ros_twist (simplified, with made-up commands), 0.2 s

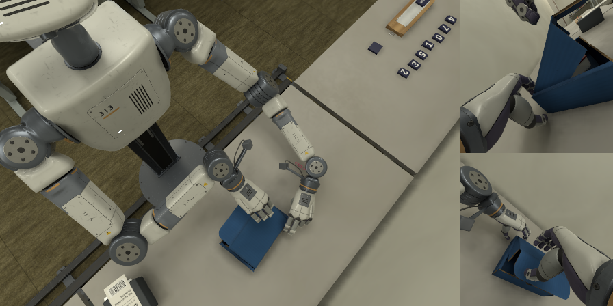R 512 92 174, 18 2 -98, 98 9 18, 59, tips 15 8 125, 21 81 126, 4 83 126, -12 81 122, -28 83 109. L 633 144 40, 20 -43 -88, -36 80 -47, 55, tips 15 -12 124, 23 -82 126, 6 -82 125, -10 -40 66, -22 -39 60. Base. Camera 550 -53 1013, -24 23 -94, 72 70 -2

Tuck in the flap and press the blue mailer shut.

right_twist: {linear: {x: 0.005, y: 0.000, z: 0.001}, angular: {x: 0.00, y: 0.03, z: 0.00}}
right_gripper: {position: 0.056}
right_thumb: {thumb_x: 0.000, thumb_y: -0.008, thumb_z: 0.002}
right_index: {index_x: 0.000, index_y: -0.006, index_z: 0.000}
right_middle: {middle_x: 0.000, middle_y: 0.000, middle_z: 0.000}
right_ring: {ring_x: 0.000, ring_y: 0.000, ring_z: 0.000}
right_little: {little_x: 0.000, little_y: 0.000, little_z: 0.000}
left_twist: {linear: {x: 0.000, y: 0.000, z: 0.000}, angular: {x: 0.00, y: 0.00, z: 0.00}}
left_gripper: {position: 0.055}
left_thumb: {thumb_x: 0.000, thumb_y: 0.000, thumb_z: 0.000}
left_index: {index_x: 0.000, index_y: 0.000, index_z: 0.000}
left_middle: {middle_x: 0.000, middle_y: 0.000, middle_z: 0.000}
left_ring: {ring_x: 0.000, ring_y: 0.000, ring_z: 0.000}
left_little: {little_x: 0.000, little_y: 0.000, little_z: 0.000}
cmd_vel: {linear: {x: 0.000, y: 0.000}, angular: {z: 0.00}}
